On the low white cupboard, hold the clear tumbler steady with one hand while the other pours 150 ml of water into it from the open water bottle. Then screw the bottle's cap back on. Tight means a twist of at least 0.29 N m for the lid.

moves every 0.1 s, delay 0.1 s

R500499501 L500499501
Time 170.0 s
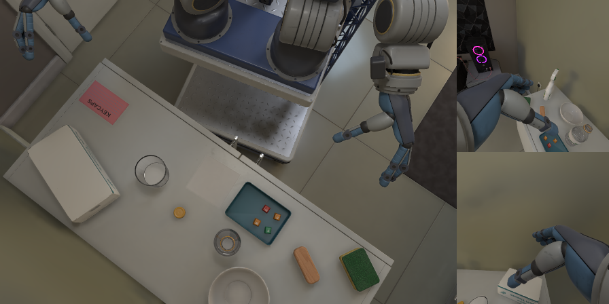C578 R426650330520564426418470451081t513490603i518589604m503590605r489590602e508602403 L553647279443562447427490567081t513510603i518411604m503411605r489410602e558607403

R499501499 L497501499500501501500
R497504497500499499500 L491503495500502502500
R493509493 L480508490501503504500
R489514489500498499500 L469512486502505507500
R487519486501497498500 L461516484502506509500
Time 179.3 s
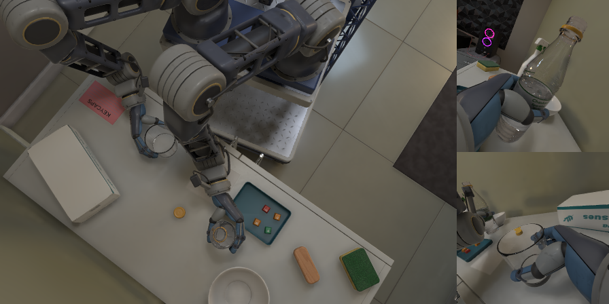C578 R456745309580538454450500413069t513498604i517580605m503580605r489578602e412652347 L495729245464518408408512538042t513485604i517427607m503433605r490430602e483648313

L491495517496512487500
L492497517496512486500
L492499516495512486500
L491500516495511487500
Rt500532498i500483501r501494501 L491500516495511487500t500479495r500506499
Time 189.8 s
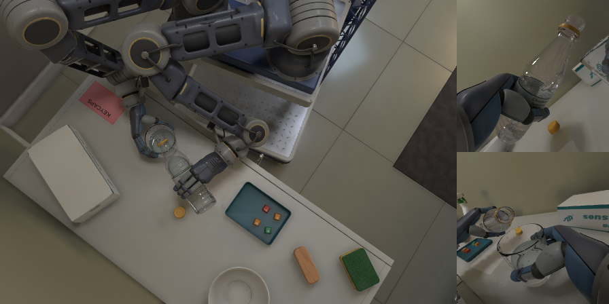C578 R456745309580538454450500413069t513498604i518580605m503580605r490578602e412652347 L473737279437561453540578548037t514484604i517433605m503435606r490431602e456687348

hold
hold
hold
hold
hold
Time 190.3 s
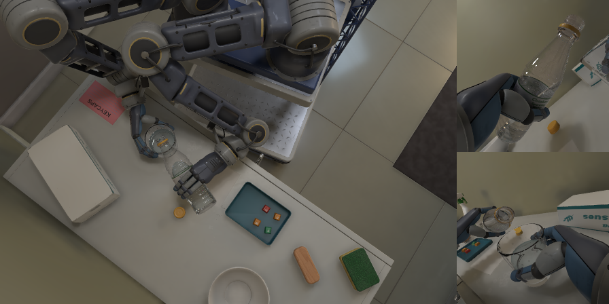C578 R456745309580538454450500413069t513498604i518580605m503580605r490578602e412652347 L473737279437561453540578548037t514484604i517433605m503435606r490431602e456687348

hold
hold
hold
hold
Rt500515501i499491501m500496500r500497500 L502498500502500501500
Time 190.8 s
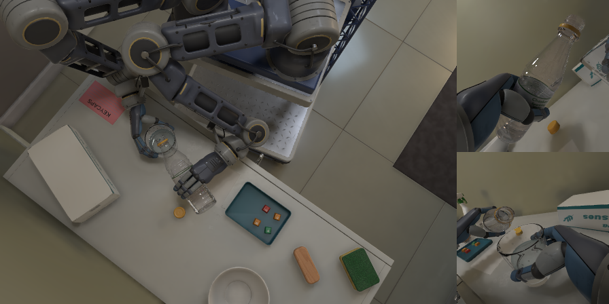C578 R456745309580538454450500413069t513498604i518580605m503580605r490578602e412652347 L473737279437561453540578548037t514484604i517433605m503435606r490431602e456687348

Rt499500500i500499500m500499500r500500501 L503496498505499504500
Rt500498500i500502500m500502500r500502500 L504494496508498507500
R500499501t500497500i500504500m500505500r500504500 L505493493511498509500
R498496502t500493499i500506500m500510500r500509500 L507492491512498510500e505487481
R494492504i500507499m500508500 L509492489513497511500e507488479
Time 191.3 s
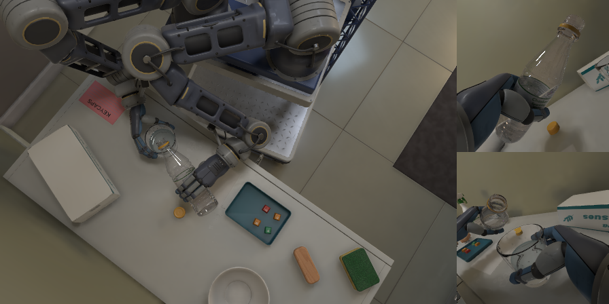C578 R456745309580538454450500413075t512495604i517583605m503582605r489580602e412652347 L474735277432560458531576558037t514484604i517433605m503435606r490431602e458682342

R488485507r500507500 L510493488513497511500e508487477
R485477508499499501500t501499500 L510493487513497511500e509487477
R487472503499495505500m501500500 L510493486513497511500e511489477
R491471496498490509500t500501500 L511494485513497511500
R495475491498488512500 L511495485513497511500
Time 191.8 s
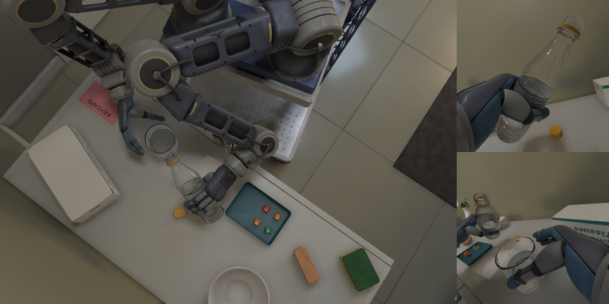C578 R450736311580540456453498412081t513489603i518589604m503590605r489590602e416640353 L478731270421553468512563576037t514484604i517433605m503435606r490431602e463676330

R499481490498487513500 L511495484513497512500
R502485488497487513500 L512496484513497511500
R503488487497487513500 L512497484513497511500e513492480
R505489486497487513500 L511498484513497511500
R506490485497487513500 L511499484513497511500
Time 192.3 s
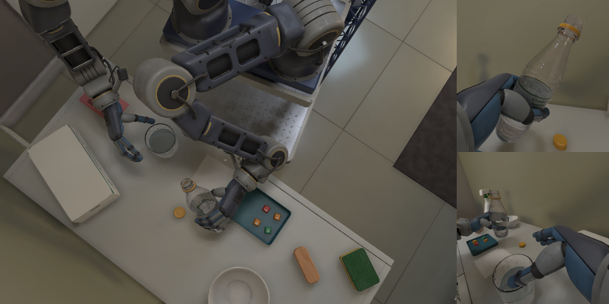C578 R449727306578556471475486404081t512490603i518589604m504590605r489590602e428627352 L484729263413543475497545589037t514484604i517433605m503435606r490431602e470669317

R506492485498487513500 L511500485513497511500
R507493484498487513500 L511502486513497511500
R508493483497487513500 L511503486513497511500e515498483
R508494483497487513500 L511505485513497511500e515500483
R508496483497487514500 L511511484512497509500e515505482
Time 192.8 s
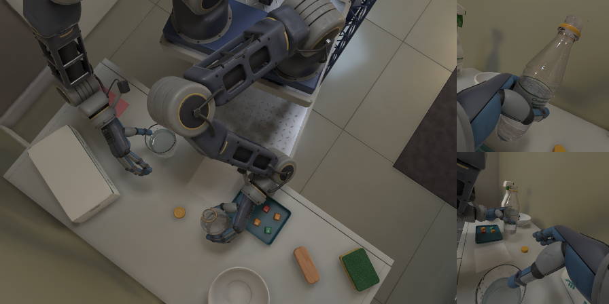C578 R452723297566575488508478403081t512490603i518589604m504590605r489590602e438621349 L490730253406526479483517597037t514484604i517433605m503435606r490431602e479666307

R509496482497487514500 L511516485509498507500e515511481
R510497481498487513500 L508515490505499504500e509513487
R510499481498487513500 L504511496
R510500481497487513500 L501507499
R511500480497487513500 L501504500
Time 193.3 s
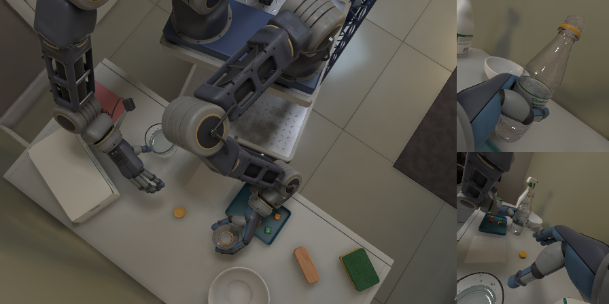C578 R456722287546589498538479410081t512490603i518589604m504590605r489590602e446619345 L494737247404518479479501598037t514483604i517433605m503435606r490431602e485671299

R511502479498487513500
R512504478498487513500
R512506478497487513500
R513507478497487513500
R513510477497488513500
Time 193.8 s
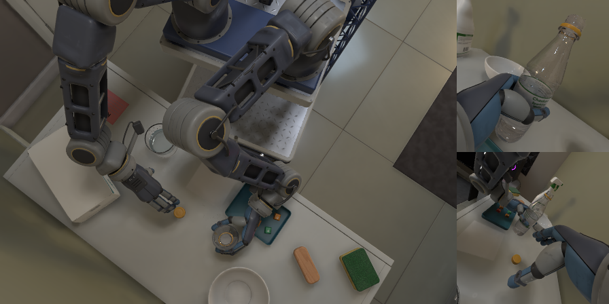C578 R462725275523597502563487424081t512490603i518589604m504590605r489590602e453620338 L494738246404518479479502598037t515484604i518433605m503436606r490431602e485671299

R513514477497488512500
R511518481498490510500
R508519486498493508500
R505516492499496505500
R503511497500498502500
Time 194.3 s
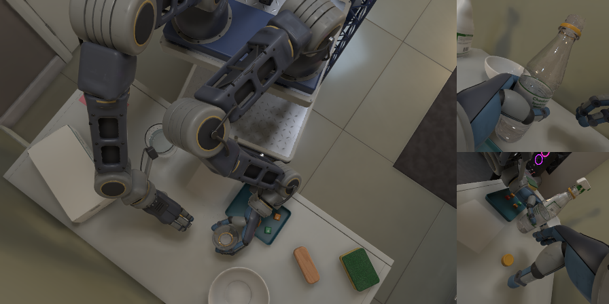C578 R467734264502600500579498439081t512490603i518589604m504590605r489590602e459626329 L494738246404518479479502598037t515484604i518433605m503436606r490431602e485671299

R501505500
hold
hold
hold
hold
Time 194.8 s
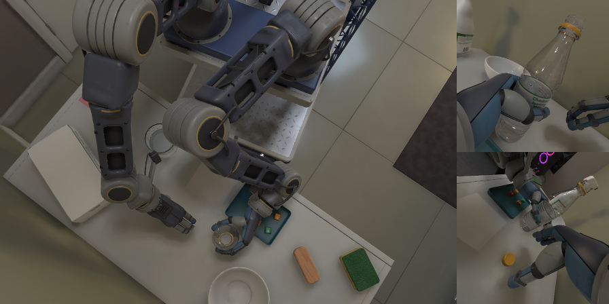C578 R468737263500600500580500440081t512490603i518589604m504590605r489590602e459628327 L494738246404518479479502598037t515484604i518433605m503436606r490431602e485671299

hold
hold
hold
hold
hold
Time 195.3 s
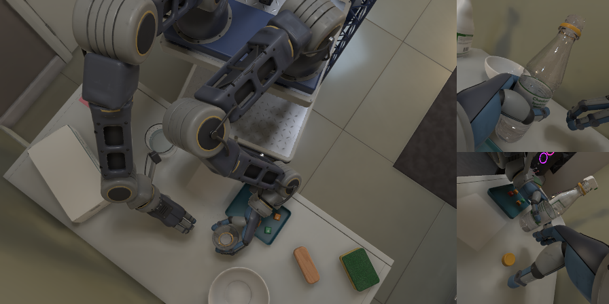C578 R468737263500600500580500440081t512490603i518589604m504590605r489590602e459628327 L494738246404518479479502598037t515484604i518433605m503436606r490431602e485671299

Lt499471491r500504500
hold
hold
hold
hold
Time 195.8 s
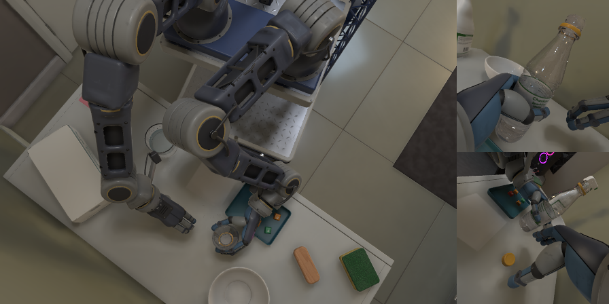C578 R468737263500600500580500440081t512490603i518589604m504590605r489590602e459628327 L494738246404518479479502598037t515484604i518433605m503436606r490431602e485671299

hold
hold
hold
hold
hold
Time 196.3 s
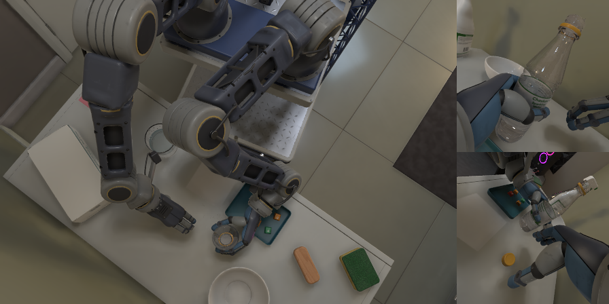C578 R468737263500600500580500440081t512490603i518589604m504590605r489590602e459628327 L494738246404518479479502598037t515483604i518433605m503436606r490431602e485671299

hold
hold
hold
Lt498471491
hold
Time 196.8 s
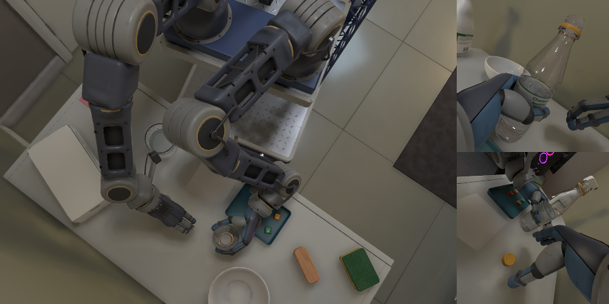C578 R468737263500600500580500440081t512490603i518589604m504590605r489590602e459628327 L494738246404518479479502598037t515483604i518433605m503436606r490431602e485671299

hold
hold
hold
hold
hold
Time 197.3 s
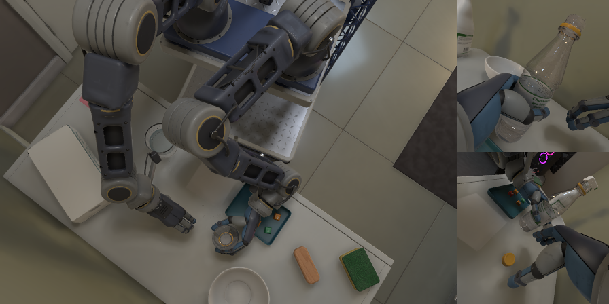C578 R468737263500600500580500440081t512490603i518589604m504590605r489590602e459628327 L494738246404518479479502598037t515483604i518433605m503436606r490431602e485671299

R500505500t500514501i500492501m500491500r500492500
R500511500t500517502i500488501m500488500r500488500
R500516501t500516501i500487501m500488500r500489500
R500520501499500501500t500512500i500489500m500488500r500489500
R500521501t500505500i500489500m500488500r500489500
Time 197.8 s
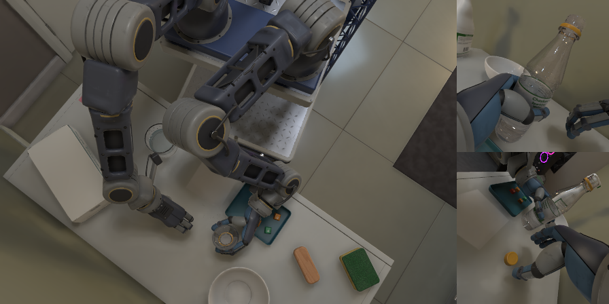C578 R468741263500600500580500440062t512504605i517578605m504579605r489579602e457631325 L494738246404518479479501598037t515483604i517433605m503436606r490431602e485671299

R501519501i500501500m500497500r500494500
R500516500t501510499i500497500m500499500r500495500
R500513500t500502500i500497500m500497500r500497500
R501511501t501508499i500493499
R501508501t500497500i500497500
